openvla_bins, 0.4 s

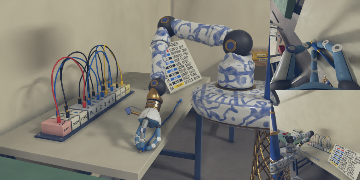R 32 207 1145, -24 86 -45, 28 50 82, 20, tips 0 -20 147, 17 5 145, -16 5 145. Base. Camera 530, -3 -96 -27

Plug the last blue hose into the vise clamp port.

128 127 128 128 128 128 17 128 135 128 123 125 128 133 124 127 128 128 128
